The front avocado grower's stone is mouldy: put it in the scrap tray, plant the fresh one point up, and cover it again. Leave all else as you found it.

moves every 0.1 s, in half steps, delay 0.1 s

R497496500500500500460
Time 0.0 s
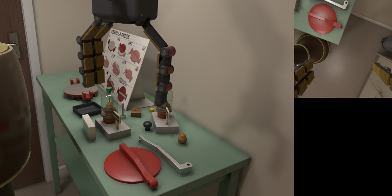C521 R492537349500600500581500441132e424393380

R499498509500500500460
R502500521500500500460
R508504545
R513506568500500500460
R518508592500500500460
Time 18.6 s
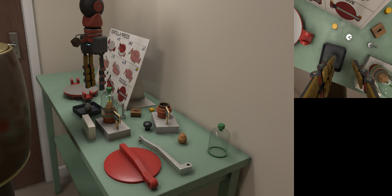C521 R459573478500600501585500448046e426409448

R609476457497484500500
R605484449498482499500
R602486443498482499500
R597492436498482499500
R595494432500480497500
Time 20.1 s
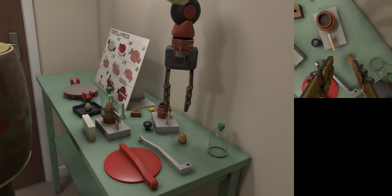C521 R530578431499600501599501486046e463428419

R522554479
R509538491
R498518499
R496504499500500497500
hold
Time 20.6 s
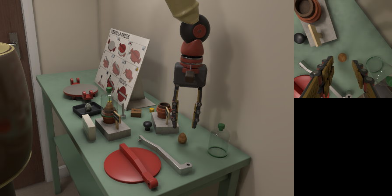C521 R533587428499600500599501486046e467435418

hold
hold
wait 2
R494496501
R493496503
hold
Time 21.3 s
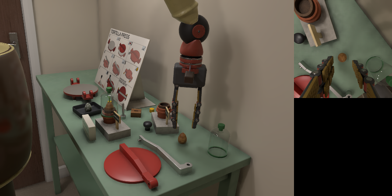C521 R533587428500600500599500486046e467435418

hold
hold
R498508499
R498522499
R498534499
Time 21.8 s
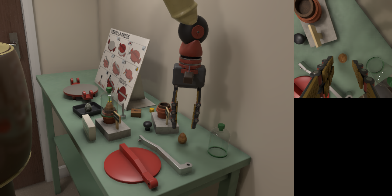C521 R533589429500600500599500486046e468437418

R497536500
R497532500
R496524499501500498477
R498514499
R496510499
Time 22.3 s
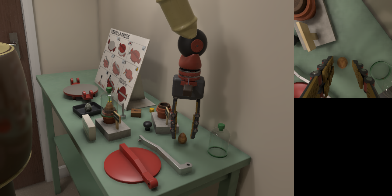C521 R533597429500600500599500486046e471443418

R496504499
hold
hold
hold
hold
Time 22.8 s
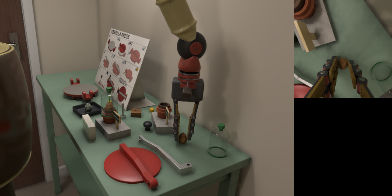C521 R533598429500600500599500486026e471444418

hold
R497496500500500500496
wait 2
R498488499
R498478499
R498462499498502499500
R496448499500504500500
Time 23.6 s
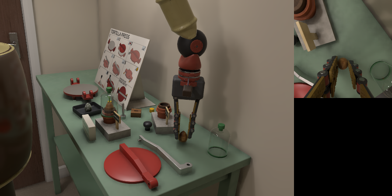C521 R533595429500600500599500486026e470441418

R494428505500512500500
R491414513500520500500
R487408532500528500500
R480416549499532502500
R472436571499536502500
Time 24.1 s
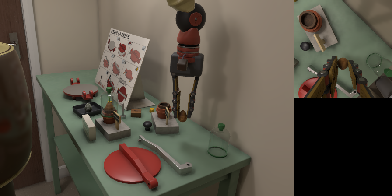C521 R531575434501600500595499468026e462427420

R464460585500536503500
R463482594502534501500
R460496594502530501500
R464502585500522500500
R469506571502514501500
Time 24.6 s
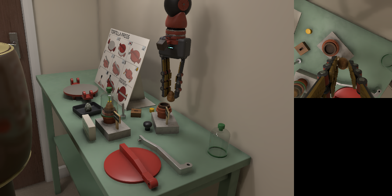C521 R522571457500600499582499443026e456423432

R478512548503506500500
R488516528
R493510510
hold
hold
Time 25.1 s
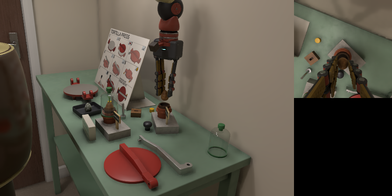C521 R519575464500600500581500441026e455425436

hold
hold
R497508500
R497518500
R497524500
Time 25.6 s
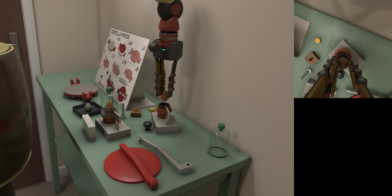C521 R519577464500600500581500441026e456427437

R497520500
R496518499
R496516499
R497510500
R497506500500500500520
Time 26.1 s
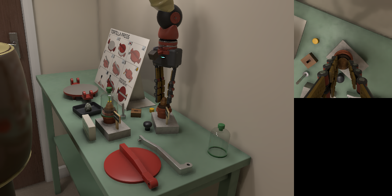C521 R519582464500600500581500441026e458430438

hold
hold
hold
hold
hold
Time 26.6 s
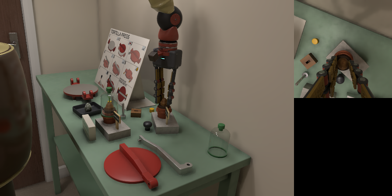C521 R519582464500600500581500441035e458431438

hold
hold
hold
hold
R498480499
R500466497
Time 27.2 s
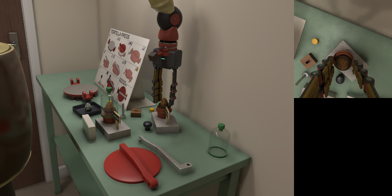C521 R519582464500600500581500441046e458430438

R506448492
R513444478
R535450454
R553466429
R566484414
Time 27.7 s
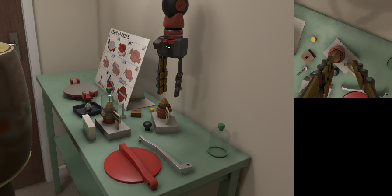C521 R526571456500600500581500441046e458424431

R572492409
R573494407
R570494408
R569496409
R569496409
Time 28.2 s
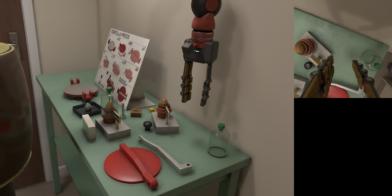C521 R545570433499600501581501441046e467431419

R563500418
R557500427
R539504449
R524506466
R508504486
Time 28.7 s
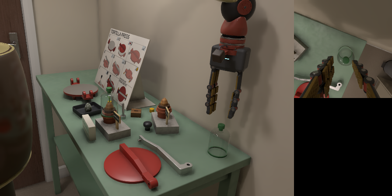C521 R558572417499600501581501441046e473439410

hold
hold
hold
hold
R498508499
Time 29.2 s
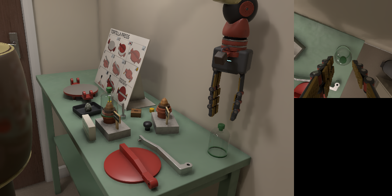C521 R558572416500600500581500441046e473439410

R498520499
R496530499
R497528500
R496524499
R496518499500500500469
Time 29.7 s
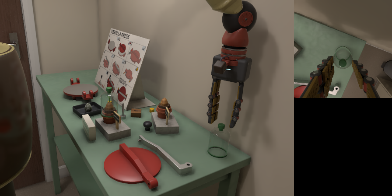C521 R558579416500600500581500441046e475444410

R496512499
R497506500
R497502500
hold
hold
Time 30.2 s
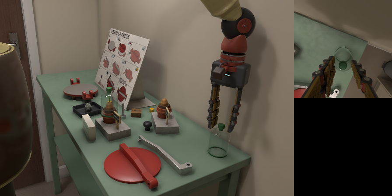C521 R558581416500600500581500441036e476446410

hold
hold
hold
hold
R496496499500500497495
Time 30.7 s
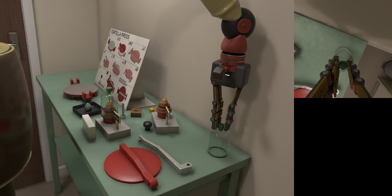C521 R558582416500600500581500441018e476446410

hold
R496488499
R498478499
R500460500
R497444500
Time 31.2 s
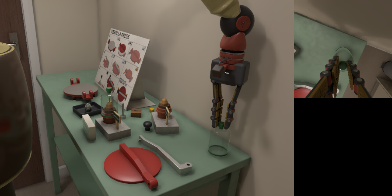C521 R558578416501600500581499441018e475443410

R494420501
R492404504
R482398519
R463408538500500503500
R448430559
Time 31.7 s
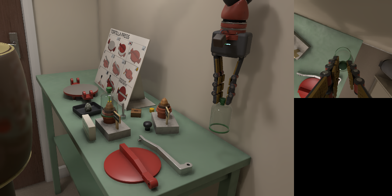C521 R555557420501600500581499441018e467428412

R437454575
R430478585
R427490588
R426496587
R425496584
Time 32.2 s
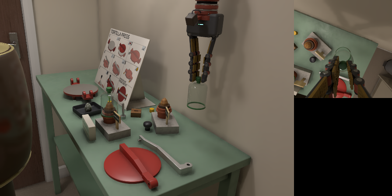C521 R538552440500600500581499441018e457417422

R425496584
R428498584
R434502576
R445502564
R460506545
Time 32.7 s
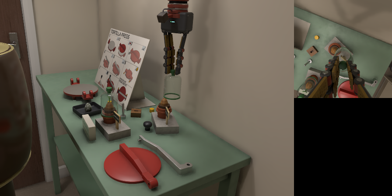C521 R522552460500600500581499441018e448413431

R474508526
R487506511
hold
R497496500
hold
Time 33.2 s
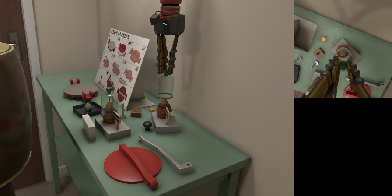C521 R519554464500600500581500441018e448413433

hold
hold
R497508500
R497522500
R496538499
R497542500
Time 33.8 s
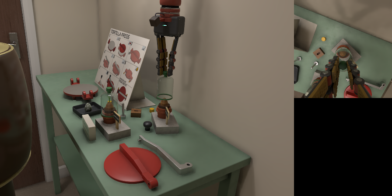C521 R519557464500600500581500441018e449416434

R496540499
R497528500
R496518499
R496514499
R496510499
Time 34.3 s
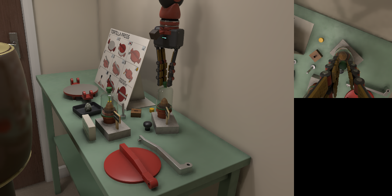C521 R519566464500600500581500441018e452420435

R498506499
hold
hold
R497500500498500499528
hold
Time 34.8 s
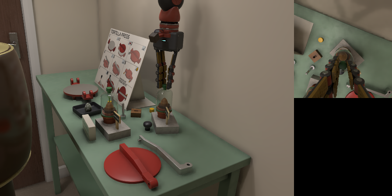C521 R519567464500600500581500441018e453421436

hold
hold
R497498498501500498500
hold
hold
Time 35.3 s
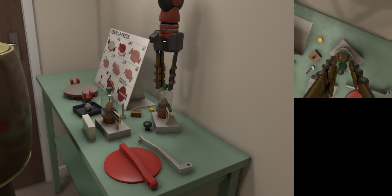C521 R519568464500600500581500441039e453421436

hold
R497490500500500500534
R497478500
R497458500
R496438499
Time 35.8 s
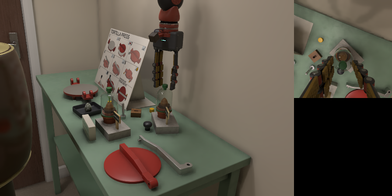C521 R519567464500600500581500441046e452420435

R487420494
R476406488
R466406486
R462416485
R463438486
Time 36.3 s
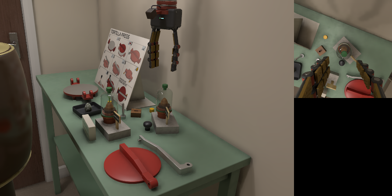C521 R514546462501600500581500441075e440405430

R472456488
R481474492
hold
hold
hold
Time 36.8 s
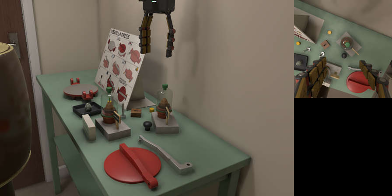C521 R510538460500600500581500441080e435401428

hold
hold
hold
hold
hold
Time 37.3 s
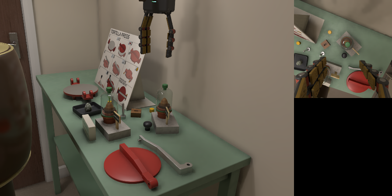C521 R510538460500600500581500441080e435401428

hold
hold
hold
hold
hold
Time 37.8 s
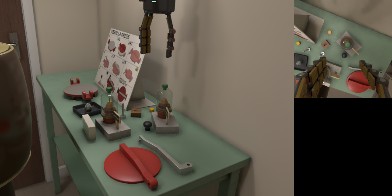C521 R510538460500600500581500441080e435401428

done
